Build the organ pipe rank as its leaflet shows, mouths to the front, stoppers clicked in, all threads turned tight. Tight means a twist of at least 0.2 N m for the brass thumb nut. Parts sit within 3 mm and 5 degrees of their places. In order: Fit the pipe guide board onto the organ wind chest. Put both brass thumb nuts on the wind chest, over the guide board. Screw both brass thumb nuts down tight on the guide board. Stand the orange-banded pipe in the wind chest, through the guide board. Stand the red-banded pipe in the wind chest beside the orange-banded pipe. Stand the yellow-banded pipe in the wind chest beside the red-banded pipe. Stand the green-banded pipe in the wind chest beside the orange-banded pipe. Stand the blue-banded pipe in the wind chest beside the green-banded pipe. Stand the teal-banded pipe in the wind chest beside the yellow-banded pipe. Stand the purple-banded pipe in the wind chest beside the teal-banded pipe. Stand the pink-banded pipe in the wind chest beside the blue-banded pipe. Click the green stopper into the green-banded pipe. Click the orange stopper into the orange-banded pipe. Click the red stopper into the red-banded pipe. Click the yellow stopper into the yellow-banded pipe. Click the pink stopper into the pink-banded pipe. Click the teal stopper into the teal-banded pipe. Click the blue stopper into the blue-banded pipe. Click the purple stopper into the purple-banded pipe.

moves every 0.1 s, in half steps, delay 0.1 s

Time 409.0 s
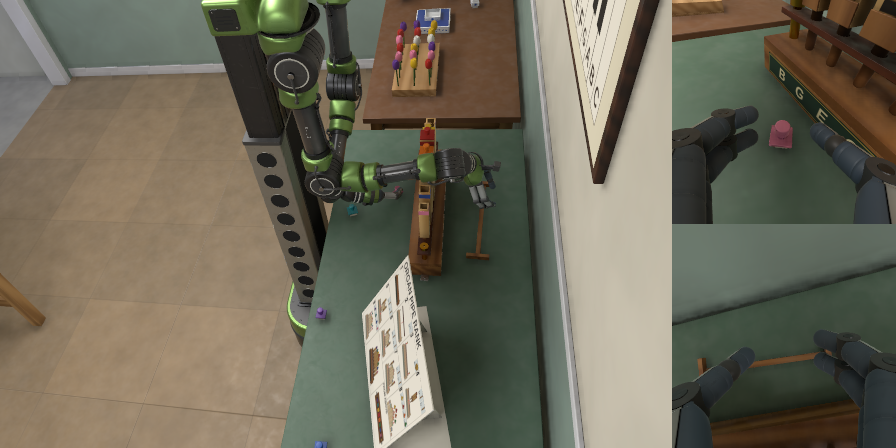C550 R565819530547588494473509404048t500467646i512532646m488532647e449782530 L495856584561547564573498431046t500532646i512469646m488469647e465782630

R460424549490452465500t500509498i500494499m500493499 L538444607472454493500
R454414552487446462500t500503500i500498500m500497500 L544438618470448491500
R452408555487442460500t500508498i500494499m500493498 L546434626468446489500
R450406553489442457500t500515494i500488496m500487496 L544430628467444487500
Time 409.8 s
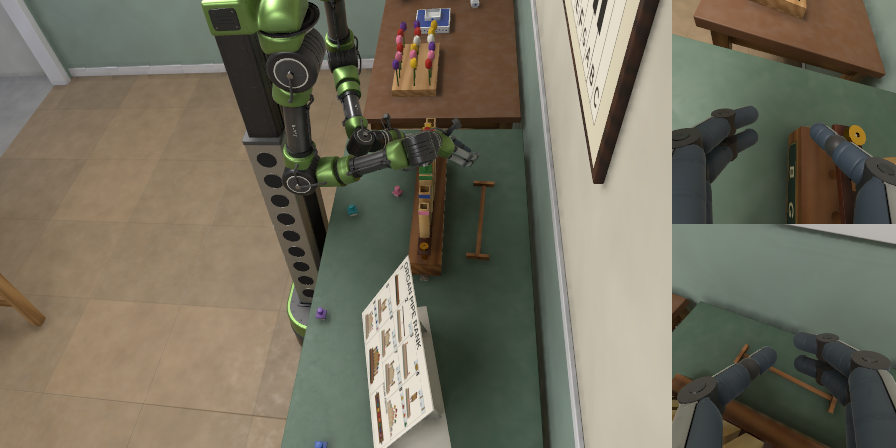C550 R551791547576561522533494406019t500482644i512518646m488518646e433781533 L508836622527567569596475487046t500532646i512469646m488469647e462778667

R445428558490444455500i500501500 L548438591481452481500
R443438560492444455500 L552446580485454484500
R442450565492444453500 L558456569489456486500
R442462567490444453500 L563464562490456488500
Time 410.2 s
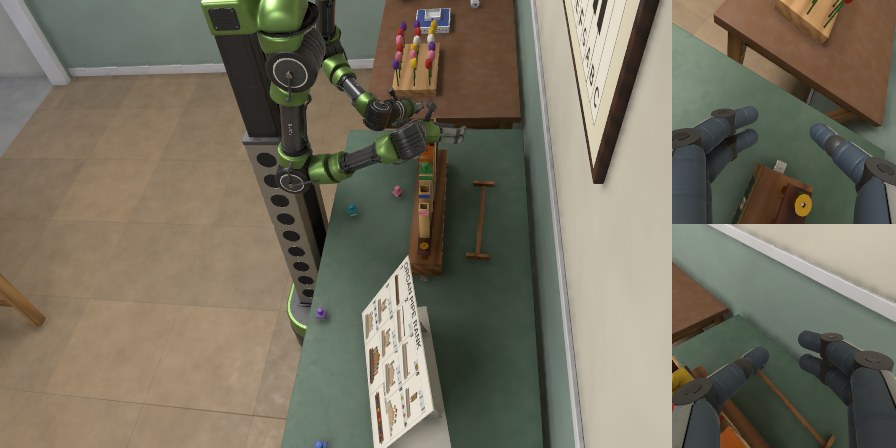C550 R542777558579542545557476422026t500478645i512521647m488521646e429780534 L516826638514575565592466520046t500532646i512469646m488469647e448774671

R440478567488444453500 L573470559492456487500
R438492567482446454500 L583474559492454489500
R438512565477448457500 L596476563492452491500
R437528561469450459500 L603476568490450491500
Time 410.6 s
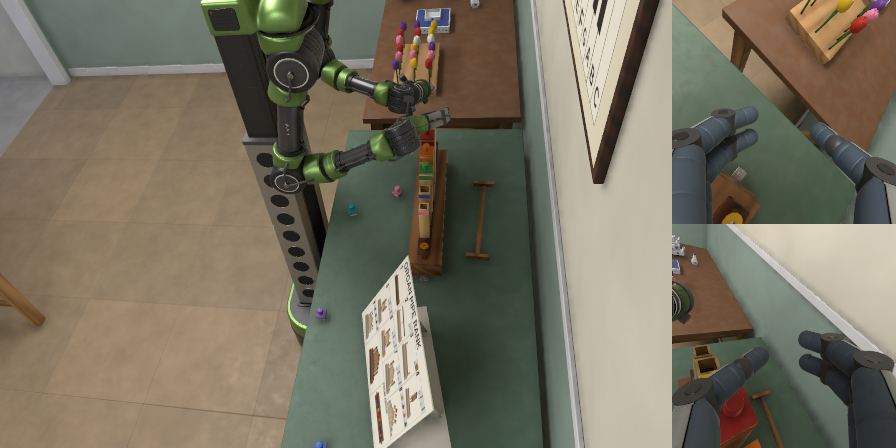C550 R532772569570525567569454445026t500478645i512521647m488521646e425779533 L527820648501578562581463545046t500532646i512469646m488469647e443777657

R440542555463450462500 L603476572488450492500
R441554548459452462500 L599476572487452492500
R444562540456452467500 L586478567488460492500
R445568534454454467500 L570480555491468493500
